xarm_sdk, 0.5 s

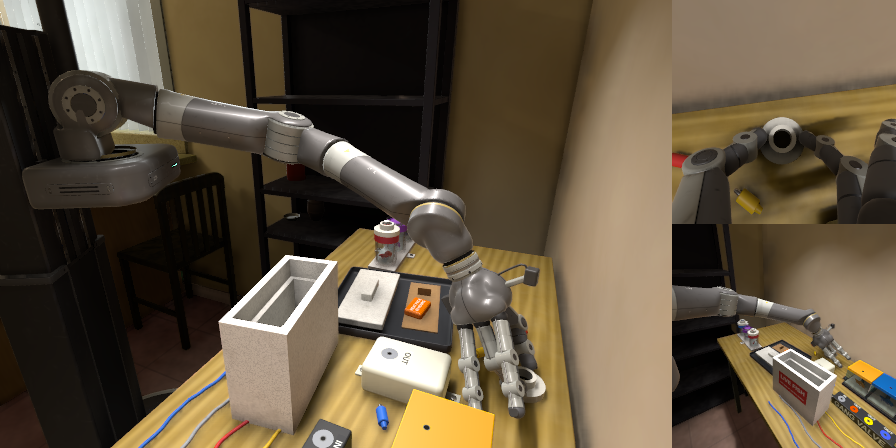R 811 -352 34, 43 -42 -80, -67 -74 3, 43, tips 0 -35 176, 30 123 159, 0 31 179, -30 125 157. Base. Camera 477 -830 478, 7 93 -35, 100 -8 -1
arm.set_servo_cartesian([810.8, -352.1, 34.4, 177.9, -37.0, -40.8])
arm.set_gripper_position(238)
arm.move_thumb(0.0, -35.2, 176.0)
arm.move_index(30.3, 122.5, 159.0)
arm.move_middle(0.0, 30.8, 178.5)
arm.move_ring(-30.3, 124.9, 156.8)
base.move(0.0, 0.0, 0.0)

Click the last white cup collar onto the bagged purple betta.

arm.set_servo_cartesian([810.9, -351.8, 34.0, 178.0, -37.0, -40.9])
arm.set_gripper_position(109)
arm.move_thumb(0.0, -26.8, 174.8)
arm.move_index(30.3, 122.0, 159.5)
arm.move_middle(0.0, 17.6, 175.8)
arm.move_ring(-30.3, 121.4, 159.3)
base.move(-0.1, 0.0, 0.0)
